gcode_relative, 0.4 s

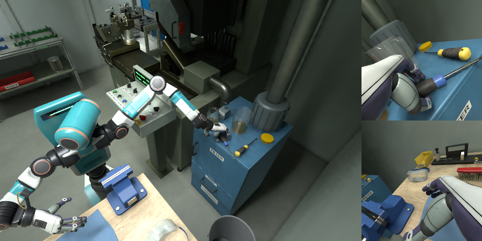R 408 -147 153, -18 78 -60, 98 16 -8, 93, tips 15 -10 122, 21 103 119, 4 105 123, -13 105 119, -28 102 98. L 474 697 2, 28 17 -94, -39 -88 -28, 41, tips 14 -20 122, 21 -76 123, 4 -77 123, -12 -77 120, -28 -79 107. Camera 910 -31 944, -54 47 -70, 65 76 0

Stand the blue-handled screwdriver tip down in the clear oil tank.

T2 G91 G1 X-0.4 Y-0.2 Z0.4 A-0.1 B-0.3 C-0.2 S15.7
T2 M100 (thumb) 0.9 -11.3 -0.6
T2 M100 (index) 0.0 11.2 0.0
T2 M100 (middle) 0.0 8.9 0.0
T2 M100 (ring) 0.0 8.5 0.1
T2 M100 (little) -0.1 10.3 0.8
